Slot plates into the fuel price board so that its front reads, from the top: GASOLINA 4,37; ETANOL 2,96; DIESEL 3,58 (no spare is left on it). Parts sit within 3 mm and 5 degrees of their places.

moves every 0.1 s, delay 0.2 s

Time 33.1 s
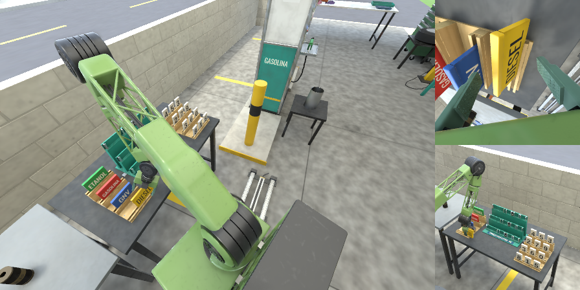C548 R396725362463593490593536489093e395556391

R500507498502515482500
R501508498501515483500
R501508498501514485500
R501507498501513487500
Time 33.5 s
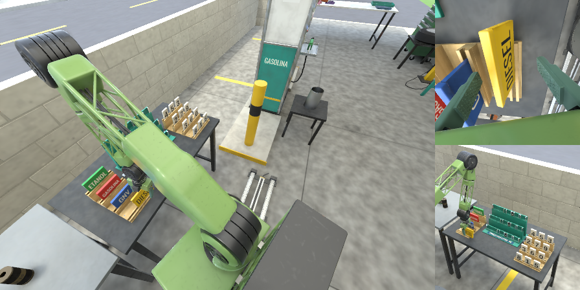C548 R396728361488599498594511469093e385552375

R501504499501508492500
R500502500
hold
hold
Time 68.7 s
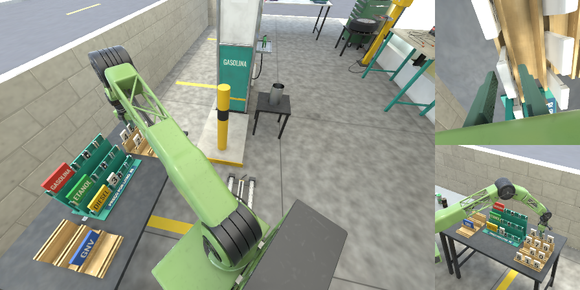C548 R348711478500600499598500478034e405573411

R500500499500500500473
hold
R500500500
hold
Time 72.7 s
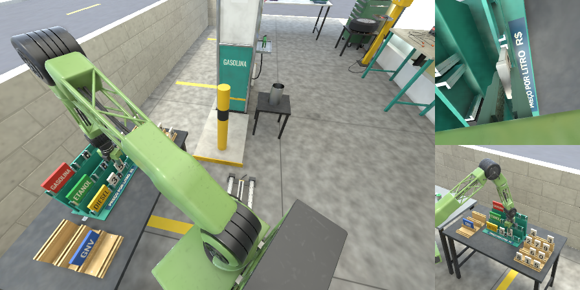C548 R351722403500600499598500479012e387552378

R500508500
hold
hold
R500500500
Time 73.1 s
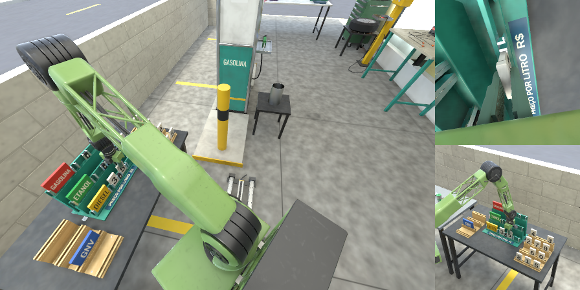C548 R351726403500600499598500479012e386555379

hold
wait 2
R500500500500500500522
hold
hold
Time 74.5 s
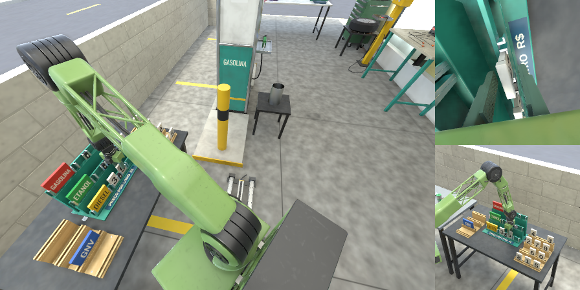C548 R351726403500600499598500479034e387553378

R522482517
R532490524500501499500
R538493529
R540498530
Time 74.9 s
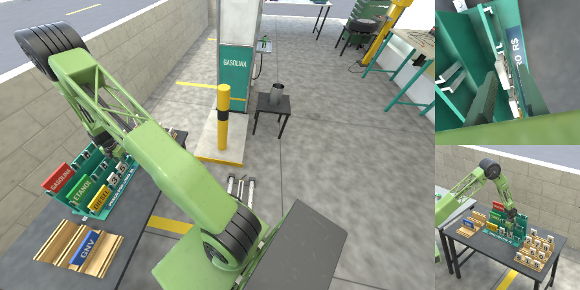C548 R358716408500600499598500479034e395545382

R542500530
R541501531
R541502531
R541503530
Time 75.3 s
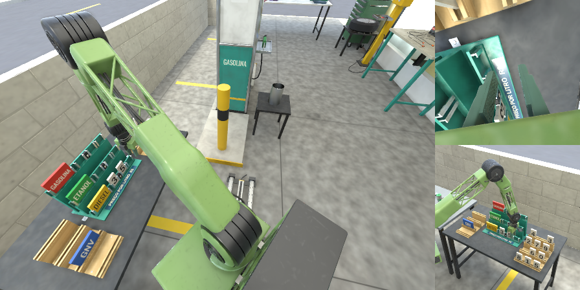C548 R376714422500600500598500478034e407543394

R541504530
R540507531
R538510529
R530516523
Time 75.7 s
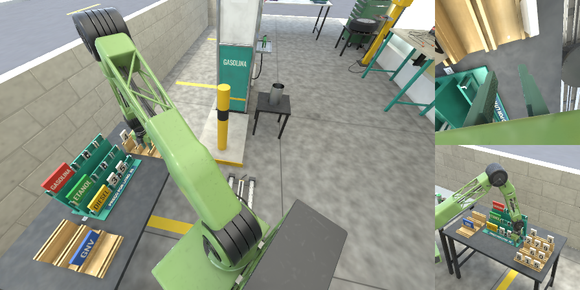C548 R394716435500600499598500478034e420545406

R520522515
R510526508
R503525502
R500516500
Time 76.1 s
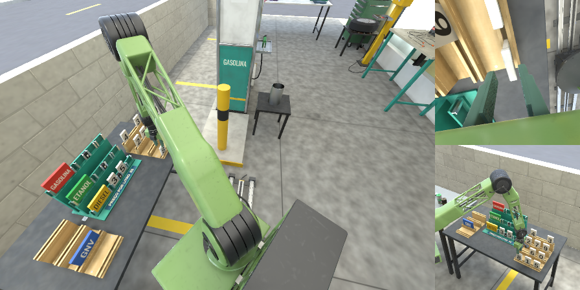C548 R406724444500600499598500478034e426552415

hold
hold
hold
R499500500500500500473
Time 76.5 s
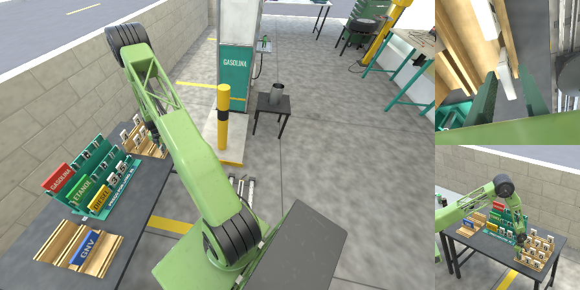C548 R406730444500600499598500478034e425556416

hold
R500500500
hold
hold
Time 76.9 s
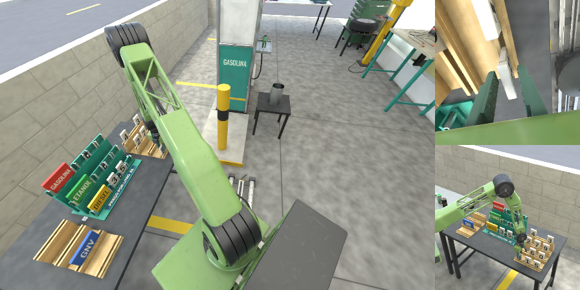C548 R406730444500600499598500478021e425556416

hold
R500498499
R498487499
R494476497
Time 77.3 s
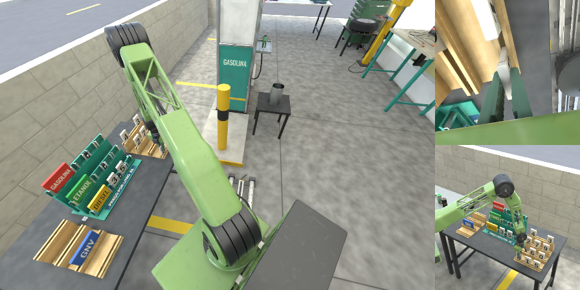C548 R406730444500600499598500478012e425556416

R482474491
R468478485
R460482482
R457484480
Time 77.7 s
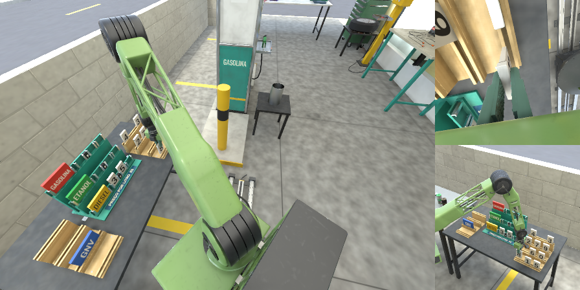C548 R400721441500600500598500478012e421547408

R455486480
R455488479
R456490479
R455491479
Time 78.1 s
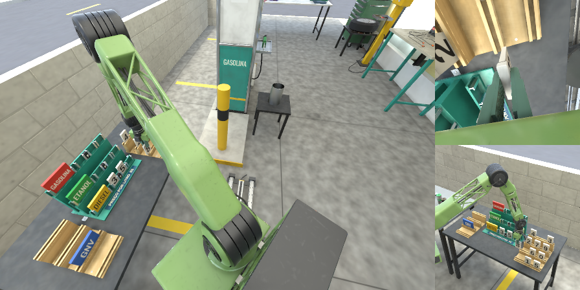C548 R381714433501600500598499478012e410544397

R456495479
R460499481
R472506487
R484511493
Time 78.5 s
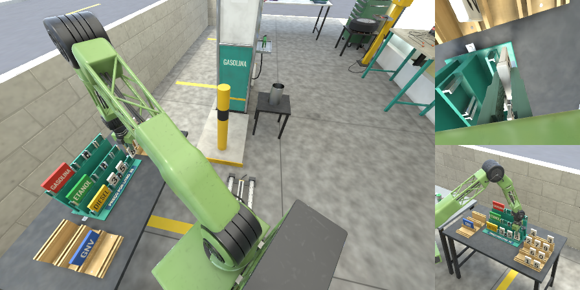C548 R361711424501600500598499478012e399545387

R493509498
hold
hold
hold
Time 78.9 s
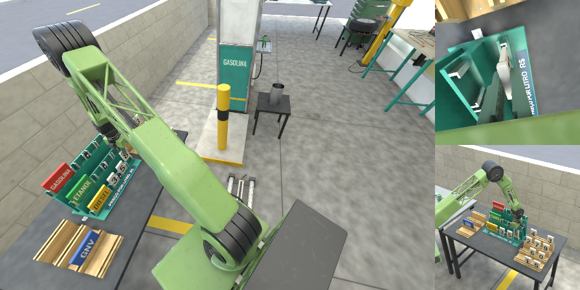C548 R355714421500600500598499478012e396548386

hold
R500501500500500501500
R499502500
R500505500500499501500
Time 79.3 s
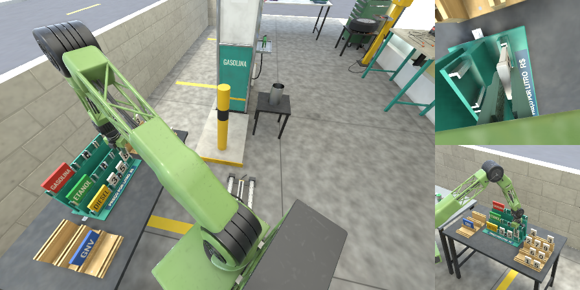C548 R355714421500600500598500478012e396548386

R500508500
R500512500
R500516500
R500518500
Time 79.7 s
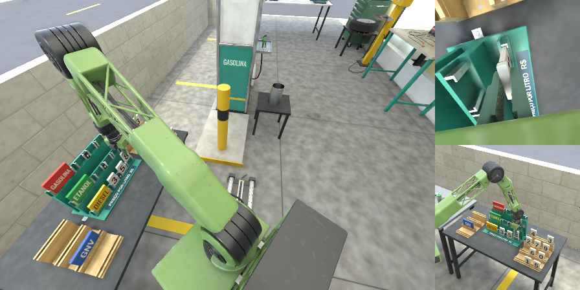C548 R355718421499600499598501479012e395551387

R500518500
R500514500
R500508500
hold
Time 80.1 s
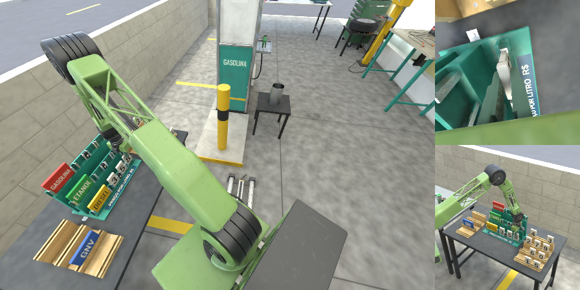C548 R355725421499600499598501479012e393557389

hold
R500500500
hold
R500500500500500500522
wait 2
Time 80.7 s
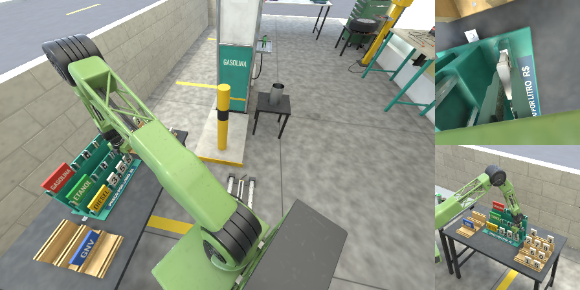C548 R355726421499600500598501479012e393557389

hold
hold
hold
hold
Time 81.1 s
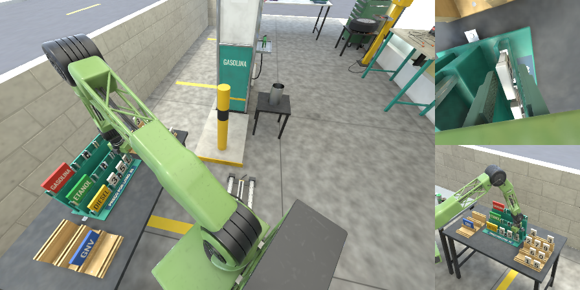C548 R355726421499600500598501479034e393557389

hold
R500486500
R501472502
R504467513
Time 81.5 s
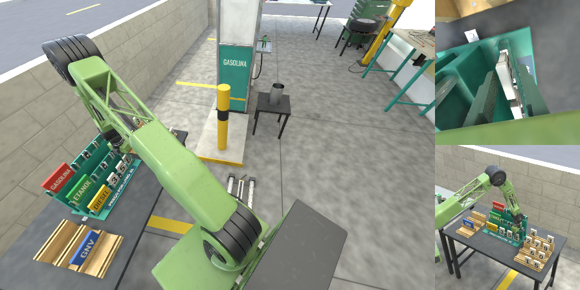C548 R355725421499600499598501479034e393556389

R508472527500501499500
R511477538
R513480544
R513486548
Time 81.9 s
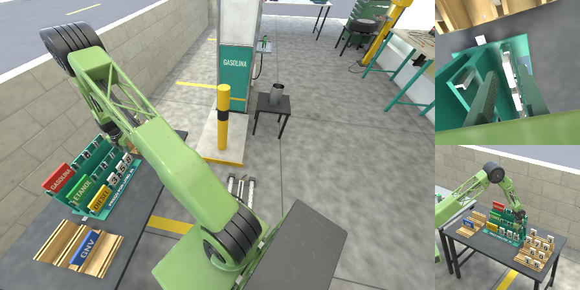C548 R357712429499600500598501478034e401548391

R513493547
R510505535
R507517523
R503525511
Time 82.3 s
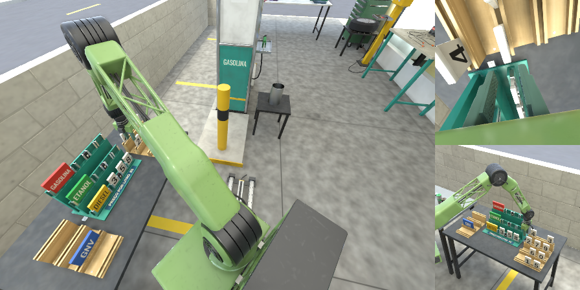C548 R363707449499600499598500478034e409550400

R501526503
R500517499
hold
hold
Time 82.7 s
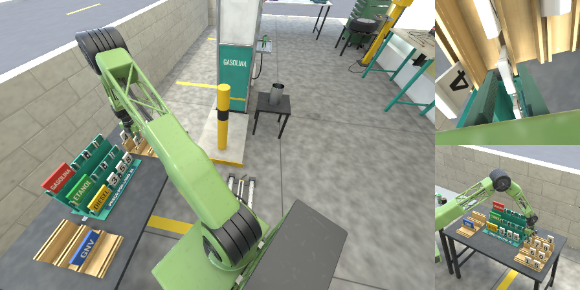C548 R365717453500600499598500478034e408558405

hold
hold
R500500500
R500500500500500500473
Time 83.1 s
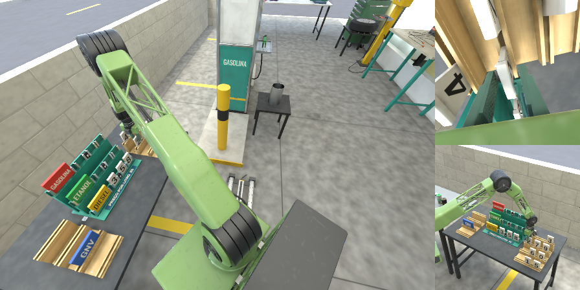C548 R365717453500600500598500478034e407558405

hold
hold
hold
hold
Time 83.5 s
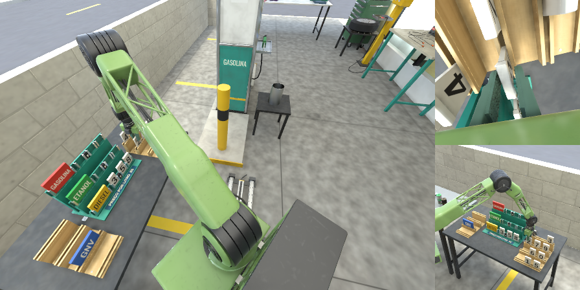C548 R365717453500600500598500478013e407558405

hold
R499493500
R499480499
R496470490
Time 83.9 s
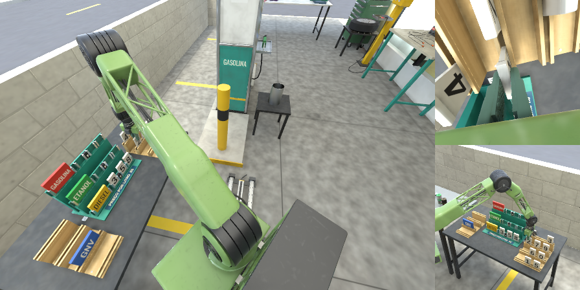C548 R365717453500600500598500478012e408557404

R490467477
R484471467
R481475462
R480478459
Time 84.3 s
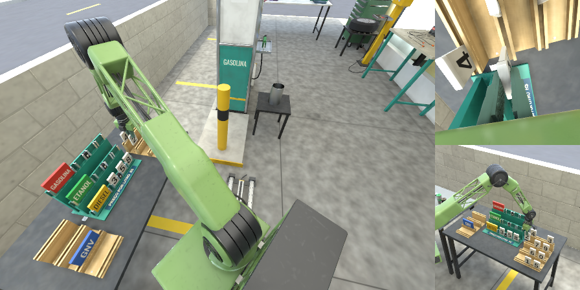C548 R360703444499600500598501478012e407546395

R480480457
R479482457
R479484456
R479485456
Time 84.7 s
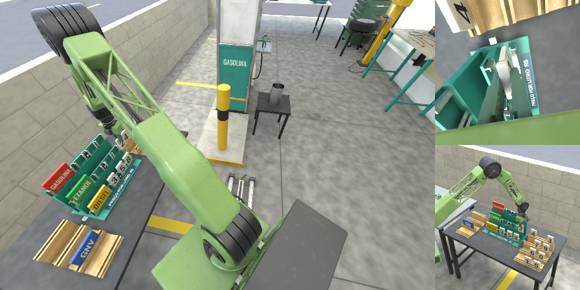C548 R351694426500600500598500478012e402537382

R480487456
R478489456
R478491455
R479495455
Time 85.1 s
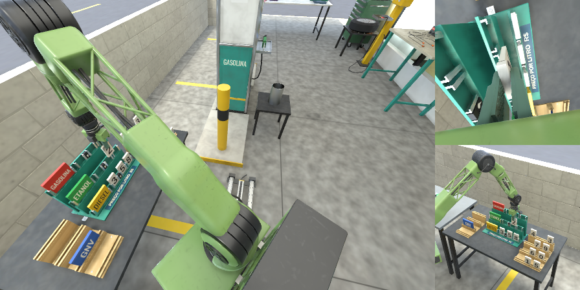C548 R342688406500600500598501478012e396530367

R480500457
R484506466
R491513480
R496514492
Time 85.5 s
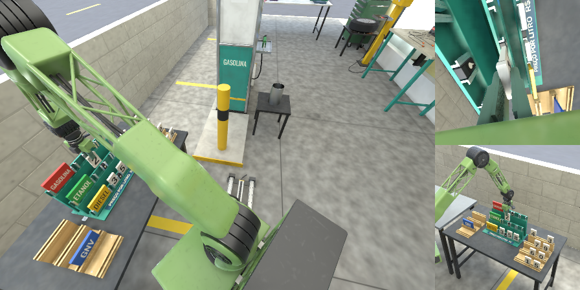C548 R333688388500600500598500478012e390529356

hold
hold
hold
hold
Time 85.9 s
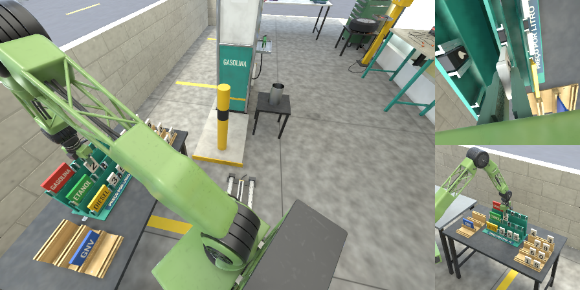C548 R332692386500600500598500478012e388532355

hold
R500501500
R500503500500499500500
R500506500
R500508500
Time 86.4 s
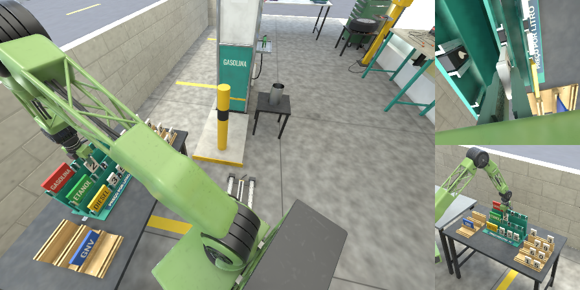C548 R332692386500600500598500478012e387532355

R500512500
R500515500
R500518500
R500518500
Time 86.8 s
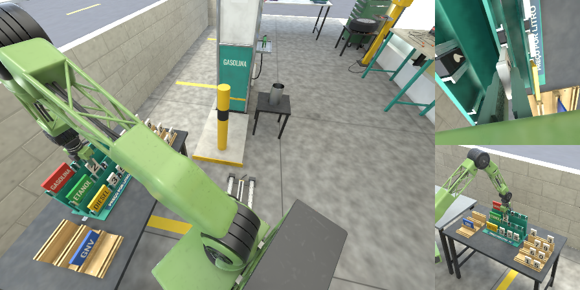C548 R332697386500600500598500479012e385536357

R500514500
R500508500
hold
R500501500
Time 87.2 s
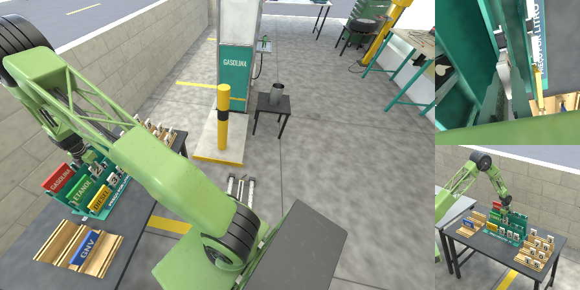C548 R332704386500600500598500479012e383540358

hold
hold
R500500500500500499522
hold
hold
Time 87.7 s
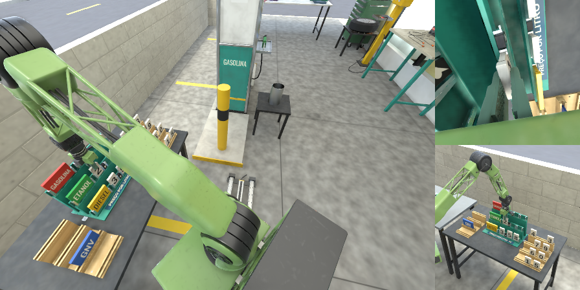C548 R332704386500600500598500479012e382540358

hold
hold
hold
hold
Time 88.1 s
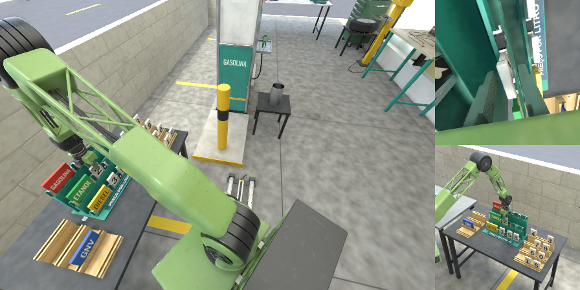C548 R332704386500600500598500479034e382540358

hold
hold
hold
hold
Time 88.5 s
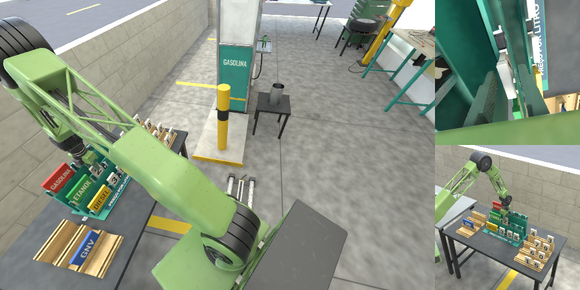C548 R332704386500600500598500479034e382540358

R500486500
R501473502
R505471512
R509479526
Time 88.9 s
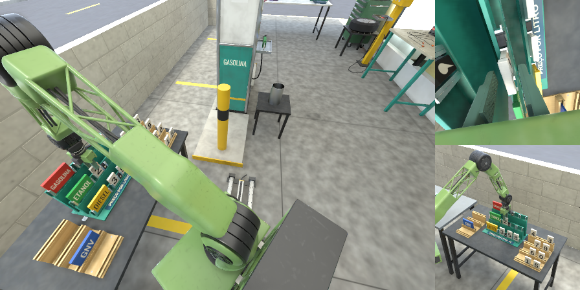C548 R332698386500600500598500479034e385536357

R514488538
R517492546
R518497549
R518501549
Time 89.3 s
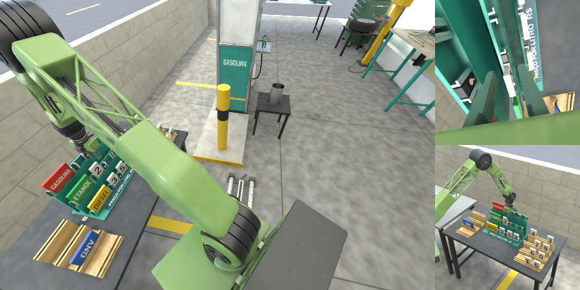C548 R338691402500600500598500479034e393533365

R518501548500501501500
R519502548
R519504549
R518505549
